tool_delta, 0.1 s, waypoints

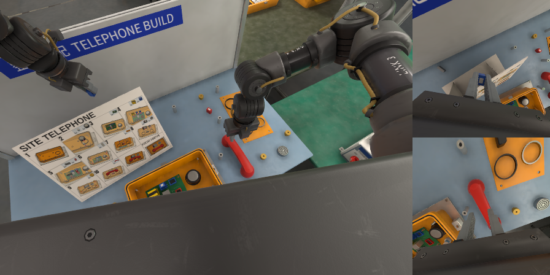R 119 626 313, -1 100 0, 97 1 26, 30. L -372 440 392, 4 96 28, 99 1 -16, 15. Base. Camera 1557, 0 90 45, 100 0 0

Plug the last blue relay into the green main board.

R500501500 L492544497495500515492 B500500500
